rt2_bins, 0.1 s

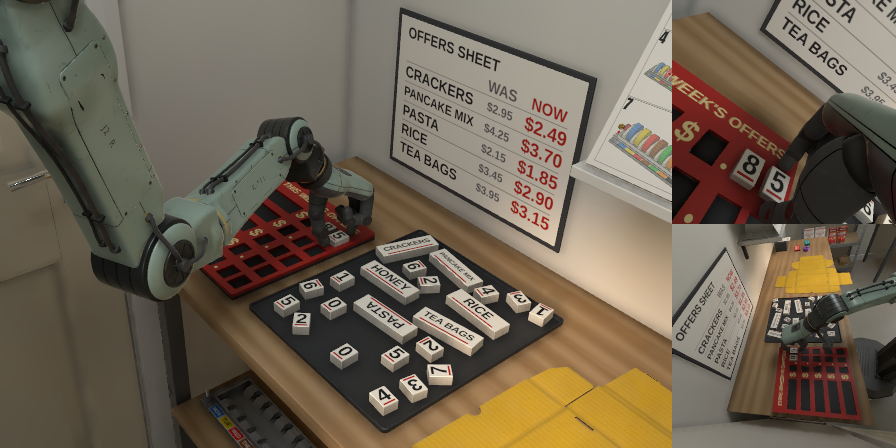R 534 375 35, 2 2 -100, 96 29 2, 24, tips 20 26 148, 19 85 150, 8 52 87, -13 49 77. Camera 100 -685 775, 32 78 -53, 93 -36 2

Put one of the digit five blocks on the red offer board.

0 128 128 132 128 128 128 197 128 128 128 128 128 128 128 128 128 128 128 128
